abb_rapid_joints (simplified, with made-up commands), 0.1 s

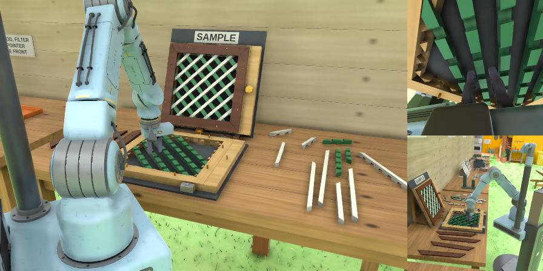R joints -64 40 -11 114 9 31 -54, 328 390 53, 1 2 -100, 100 -7 1, 23. Torso joints 517. Base. Camera -24 -606 524, 45 81 -37, 87 -49 0
MoveAbsJ [-63.6,40.1,-11.1,113.6,8.9,30.8,-53.8], v10, fine, tool0;
g_MoveTo 23.2;
Set_torso [516.7];
Set_base [0.0,0.0,0.0];

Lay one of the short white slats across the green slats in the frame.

MoveAbsJ [-61.5,37.4,-12.4,114.9,7.4,32.6,-54.6], v200, fine, tool0;
g_MoveTo 18.2;
Set_base [-0.1,0.1,0.0];
